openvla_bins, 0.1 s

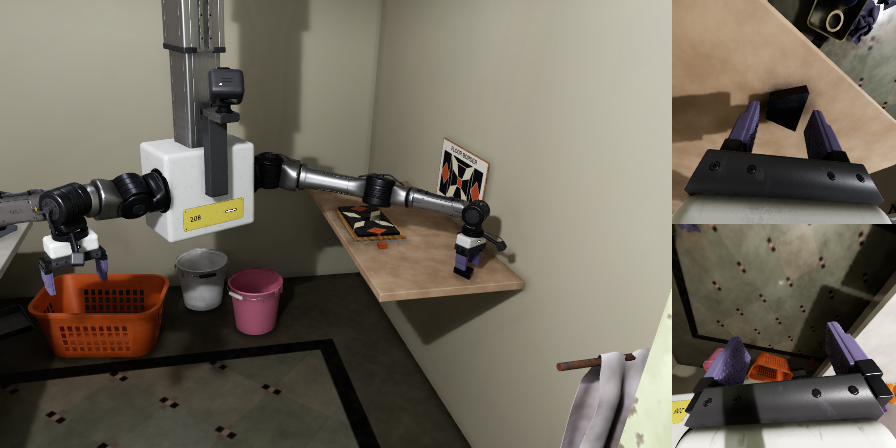R -552 119 1159, -6 92 39, -75 21 -63, 94. L 426 126 1765, -6 92 38, -77 20 -61, 57. Base. Camera 1636, 6 -92 -39

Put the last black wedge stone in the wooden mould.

128 128 128 128 128 128 255 128 131 130 128 128 128 155 128 128 128
